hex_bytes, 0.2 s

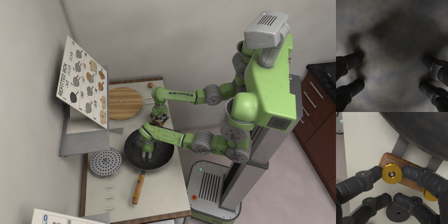R -23 1227 917, 0 100 -1, -97 0 -26, 20, tips 18 -17 147, 18 19 147, -18 9 144, -18 -9 144. L -86 1297 714, 0 100 0, 17 0 99, 70, tips 18 43 147, 18 -43 147, -18 -43 147, -18 43 146. Base. Camera 1327, 2 78 63, 100 -2 0

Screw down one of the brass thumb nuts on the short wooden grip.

800800800800800800F888008397EE8007AE7E08007BD7DE8008447DD800800800800800800757800800800800800800800800800800800800800800800
